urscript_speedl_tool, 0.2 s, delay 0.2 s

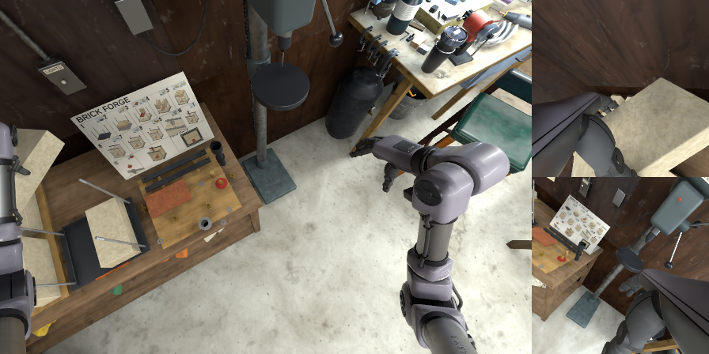R 270 542 234, 0 100 0, -50 0 86, 96, tips 15 -12 123, 26 105 124, 5 106 125, -16 106 122, -40 102 103. L -678 551 236, 3 100 -6, 99 -3 -10, 96, tips 15 10 123, 27 -114 120, 5 -114 120, -17 -113 118, -40 -103 102. Base. Head 0 68. Camera 934, 0 93 37, 100 0 0

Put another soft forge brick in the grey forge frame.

speedl(in_tool([0.000, 0.000, 0.000, 0.00, 0.00, 0.00]), a=5) # right
rq_move(0) # right
set_thumb([0.000, 0.000, 0.000]) # right
set_index([0.000, 0.000, 0.000]) # right
set_middle([0.000, 0.000, 0.000]) # right
set_ring([0.000, 0.000, 0.000]) # right
set_little([0.000, 0.000, 0.000]) # right
speedl(in_tool([0.000, 0.000, 0.000, 0.00, 0.00, 0.00]), a=5) # left
rq_move(4) # left
set_thumb([0.000, 0.000, 0.000]) # left
set_index([0.000, 0.000, 0.000]) # left
set_middle([0.000, 0.000, 0.000]) # left
set_ring([0.000, 0.000, 0.000]) # left
set_little([0.000, 0.000, 0.000]) # left
set_base([0.006, 0.003, 0.01])
set_head([0.00, 0.00])
